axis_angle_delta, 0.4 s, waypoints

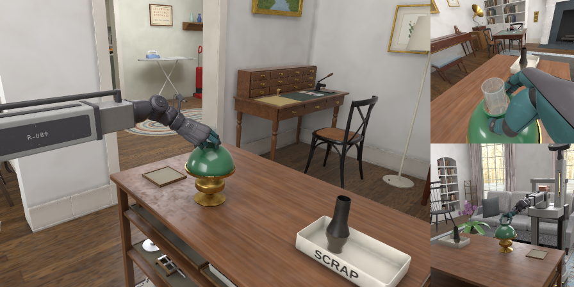R 789 9 1013, 67 19 -72, 27 -96 0, 50, tips 15 13 123, 23 78 123, 6 78 123, -8 28 64, -17 31 56. Base. Camera 161 -825 1384, 58 74 -34, 79 -61 2

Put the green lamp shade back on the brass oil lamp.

position: -0.1 0.1 -0.3; rotation: 0.34 0.94 -0.07 0.1; gripper: 5.2; thumb: 0.0 -0.1 0.0; index: 0.0 0.1 0.0; middle: 0.1 0.1 0.0; ring: 0.1 0.0 0.0; little: 0.1 0.0 0.1
